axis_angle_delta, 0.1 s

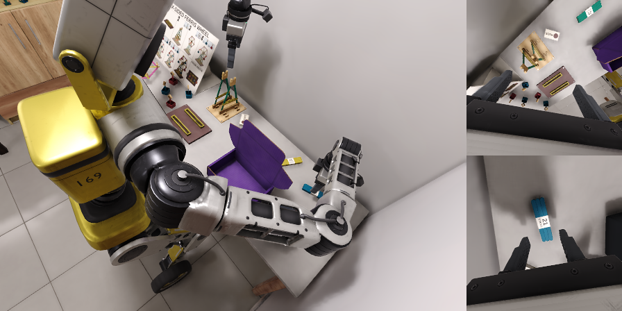R 529 -289 62, 0 0 -100, -89 -45 0, 53. L 455 180 302, 0 0 -100, -71 -71 0, 110. Base. Camera 3 -394 783, 38 40 -83, 83 -55 11

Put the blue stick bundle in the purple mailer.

right position: -0.1 0.1 -1.8; rotation: 0.42 -0.27 0.87 0.1; gripper: 4.4
base: 0.0 0.0 0.0
